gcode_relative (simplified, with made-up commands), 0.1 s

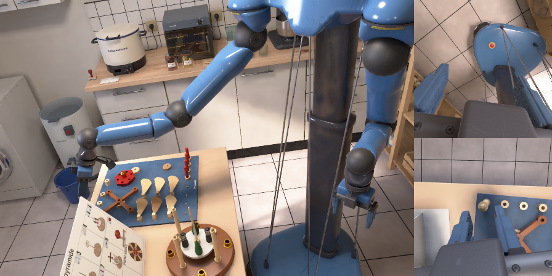R 685 -574 193, 34 -23 -91, -55 -83 0, 34. L 220 235 126, 0 0 -100, 0 -100 0, 94. Base. Camera 1005 470 1008, -56 -60 -57, -65 75 -14

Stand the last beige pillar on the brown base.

T1 G91 G1 X3.5 Y-1.4 Z-8.6
